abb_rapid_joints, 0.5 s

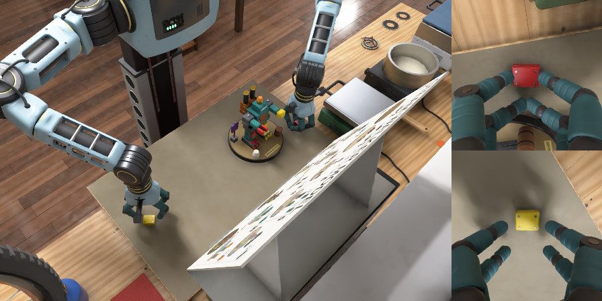R joints 98 78 -121 110 -97 67 -17, 404 -372 908, 0 0 -100, -65 -76 0, 44, tips 19 -30 131, 19 30 131, -19 30 131, -19 -30 131. L joints 92 38 -118 98 -92 64 50, 465 162 891, 0 0 -100, 99 -17 0, 25, tips 19 20 130, 19 -22 131, -19 -5 125, -19 5 125. Torso joints 764. Base. Camera 853 -526 1796, -42 40 -81, 67 74 2
T_ROB_R: MoveAbsJ [98.2,78.3,-121.4,110.1,-96.7,67.2,-17.2], vmax, fine, tool0;
T_ROB_R: g_MoveTo 44.4;
T_ROB_R: Set_thumb [18.7,-30.5,131.4];
T_ROB_R: Set_index [18.6,30.2,131.1];
T_ROB_R: Set_middle [-18.6,30.0,131.1];
T_ROB_R: Set_ring [-18.6,-29.9,131.1];
T_ROB_L: MoveAbsJ [92.1,37.9,-117.6,97.9,-92.0,63.8,50.2], vmax, fine, tool0;
T_ROB_L: g_MoveTo 24.9;
T_ROB_L: Set_thumb [18.6,19.5,129.6];
T_ROB_L: Set_index [18.6,-21.6,131.0];
T_ROB_L: Set_middle [-18.6,-5.0,125.0];
T_ROB_L: Set_ring [-18.6,5.0,125.0];
Set_torso [764.3];
Set_base [0.0,0.0,0.0];

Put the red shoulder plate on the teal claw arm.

T_ROB_R: g_MoveTo 44.5;
T_ROB_R: Set_index [18.6,30.3,131.0];
T_ROB_R: Set_middle [-18.6,30.5,130.9];
T_ROB_R: Set_ring [-18.6,-29.7,131.0];
T_ROB_L: MoveAbsJ [103.6,40.1,-113.1,104.6,-83.3,73.7,52.7], vmax, fine, tool0;
T_ROB_L: g_MoveTo 10.4;
T_ROB_L: Set_thumb [18.6,-6.6,117.4];
T_ROB_L: Set_index [18.6,19.4,107.0];
T_ROB_L: Set_middle [-18.6,17.0,111.1];
T_ROB_L: Set_ring [-18.6,-15.9,110.8];
Set_base [-0.1,-0.1,0.0];
